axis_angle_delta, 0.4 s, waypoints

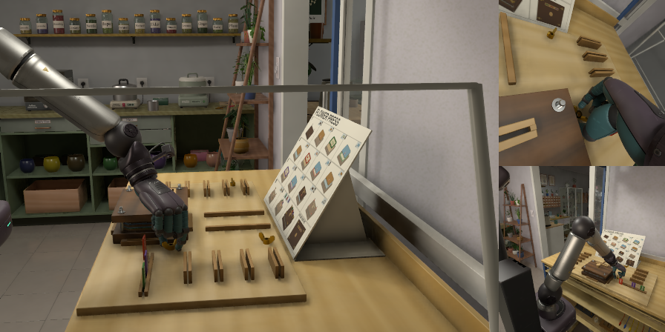R 560 -149 31, 0 0 -100, 73 -68 0, 14, tips 15 26 125, 15 68 126, 6 44 74, -10 40 66, -21 39 59. Base. Camera 615 -1172 427, 10 97 -23, 99 -11 -1

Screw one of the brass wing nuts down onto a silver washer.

position: 0.0 0.0 0.0; gripper: 0.6; thumb: 0.0 0.6 0.0; index: 0.0 -0.5 0.0; middle: 0.0 0.0 0.0; little: 0.0 0.0 0.0
base: 0.1 0.1 0.0
